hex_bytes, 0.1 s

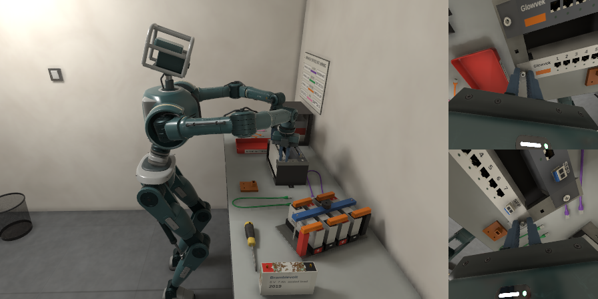R 272 573 1078, 0 100 0, 94 0 -33, 16. L 264 572 1314, -1 100 0, -44 0 -90, 15. Base. Camera 712, 0 44 90, 100 0 0

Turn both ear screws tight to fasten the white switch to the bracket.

80080080080980A560D9C80080080080480655CDBF800800800
